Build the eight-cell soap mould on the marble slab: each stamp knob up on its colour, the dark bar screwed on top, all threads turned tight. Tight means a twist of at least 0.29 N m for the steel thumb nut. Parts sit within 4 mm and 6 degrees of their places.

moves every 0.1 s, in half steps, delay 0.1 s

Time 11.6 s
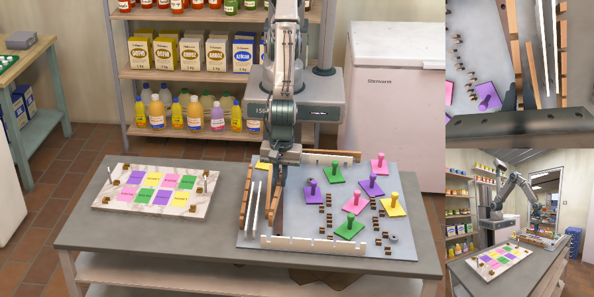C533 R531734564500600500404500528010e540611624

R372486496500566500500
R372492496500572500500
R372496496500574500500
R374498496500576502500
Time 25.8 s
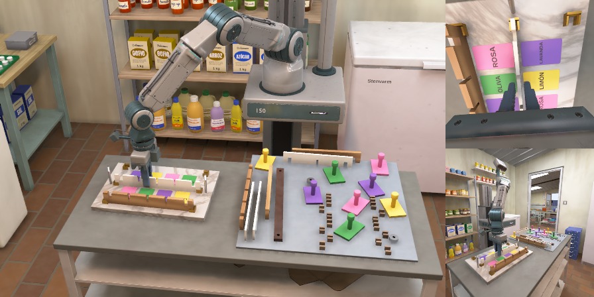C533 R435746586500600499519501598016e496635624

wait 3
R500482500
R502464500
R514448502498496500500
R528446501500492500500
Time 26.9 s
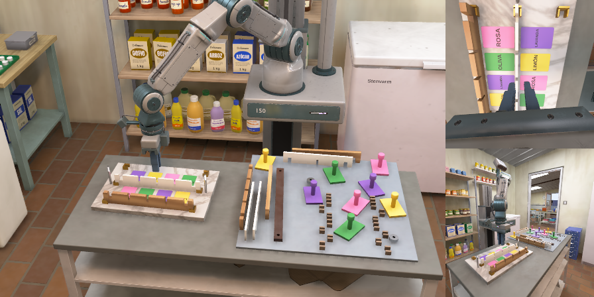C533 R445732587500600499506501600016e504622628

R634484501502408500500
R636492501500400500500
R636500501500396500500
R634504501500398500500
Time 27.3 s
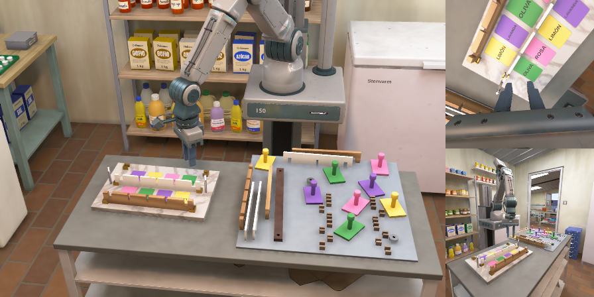C533 R472729587500600499447501585027e516609634

R634510501502406500500
R628518504502420498500
R608528502500442498500
R584534502500462500500
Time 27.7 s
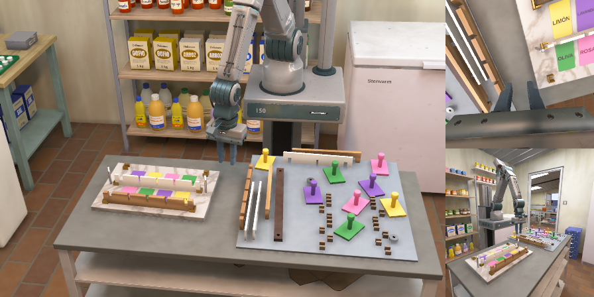C533 R499731588500600500406500533027e524603637

R554538501500480500500
R530536499
R508524500
hold
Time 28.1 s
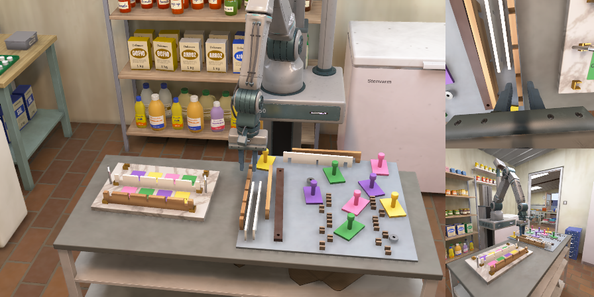C533 R512738588500600499401500515027e527605633

R500500500500500500500
R500500500
R500502500
R500512500
R500524500
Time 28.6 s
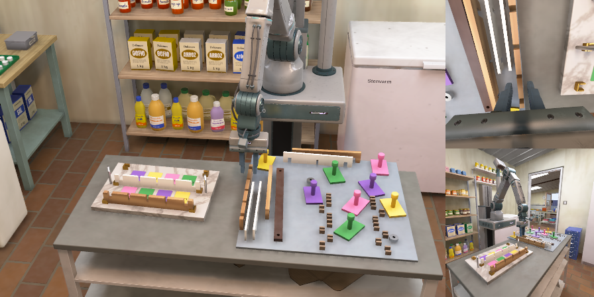C533 R512739588500600500401500515027e527606632

R500532500
R500532500
R500528500
R500522500
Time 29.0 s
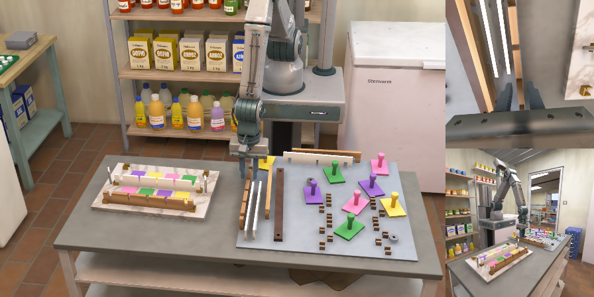C533 R512745588500600500401500515027e526610629

hold
hold
hold
R500500500500500500473
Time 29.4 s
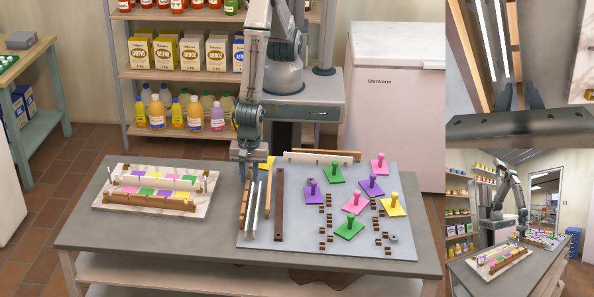C533 R512748588500600500401500515027e526611627

hold
hold
hold
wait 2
R498484500
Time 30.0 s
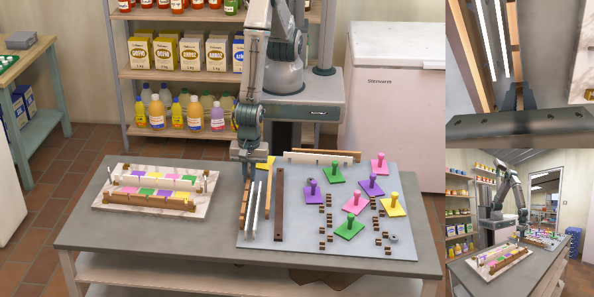C533 R513748588500600500401500515010e526611627

R498466500
R492444502498498500500
R484434506500496500500
R466432509500492500500
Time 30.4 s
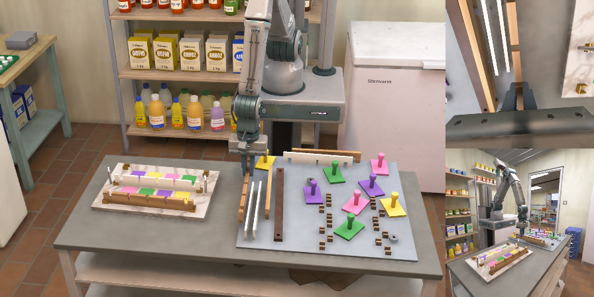C533 R511740588500600499401500514010e526608631

R448438513500484500500
R426448519500472500500
R408458526500460500500
R393468528500446500500
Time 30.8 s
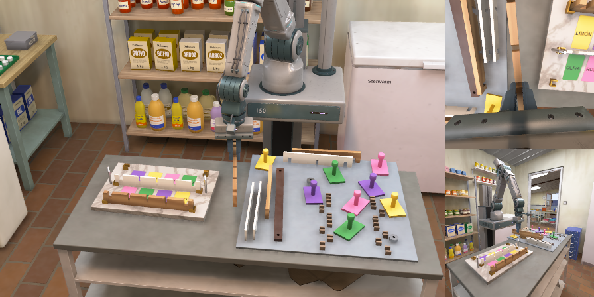C533 R499728591500600500400500499010e523601641

R383476532500432500500
R379486532500424500500
R381494532500422500500
R383500532500420500500
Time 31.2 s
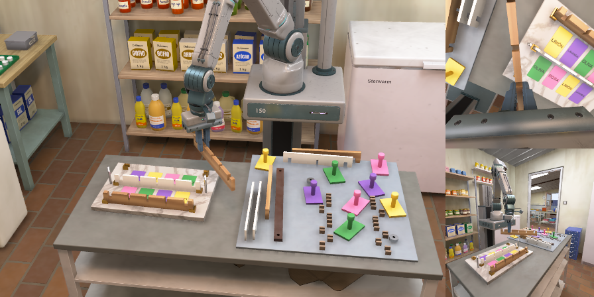C533 R475724598500600500412500452010e509601649

R383504532498420500500
R379510534498424500500
R379518534498430500500
R387528530500442500500
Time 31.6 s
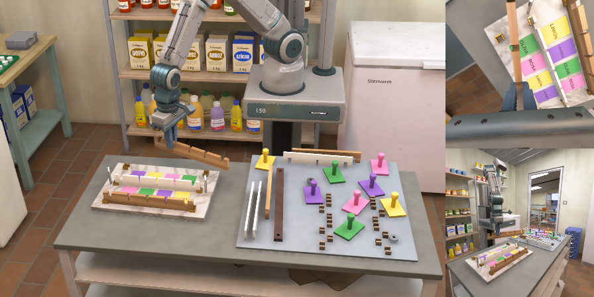C533 R450725605500600500451500413010e493607657

R402538526500456502500
R426546519498470502500
R448552515498482500500
R470548509500492500500
